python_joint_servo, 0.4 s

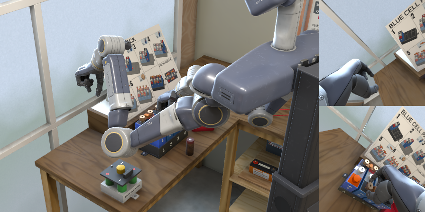R joints -7 34 -43 95 3 -89 35, 475 60 146, 0 0 -100, 96 28 0, 13, tips 13 28 124, 19 67 126, 7 45 70, -10 42 62, -22 41 56. L joints 45 63 -38 96 33 -105 24, 546 334 324, 0 0 -100, -97 -26 0, 14, tips 15 -26 125, 15 -67 125, 6 -44 74, -10 -40 66, -22 -39 59. Torso joints 632. Base. Camera -666 954 1085, 68 -51 -52, -60 -80 1
right.servo_j([-0.114, 0.591, -0.745, 1.654, 0.046, -1.548, 0.611])
right.gripper.move(0.013)
right.move_thumb(0.013, 0.028, 0.124)
right.move_index(0.019, 0.067, 0.126)
right.move_middle(0.007, 0.045, 0.070)
right.move_ring(-0.010, 0.042, 0.062)
right.move_little(-0.022, 0.041, 0.056)
left.servo_j([0.788, 1.099, -0.668, 1.669, 0.580, -1.833, 0.426])
left.gripper.move(0.014)
left.move_thumb(0.015, -0.026, 0.125)
left.move_index(0.015, -0.067, 0.125)
left.move_middle(0.006, -0.044, 0.074)
left.move_ring(-0.010, -0.040, 0.066)
left.move_little(-0.022, -0.039, 0.059)
torso.move(0.632)
base.move(0.000, 0.000, 0.000)

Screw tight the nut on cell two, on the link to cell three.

right.gripper.move(0.001)
right.move_thumb(0.007, 0.042, 0.123)
right.move_index(0.026, 0.054, 0.124)
right.move_little(-0.021, 0.041, 0.056)
left.move_thumb(0.016, -0.026, 0.125)
left.move_little(-0.021, -0.039, 0.059)
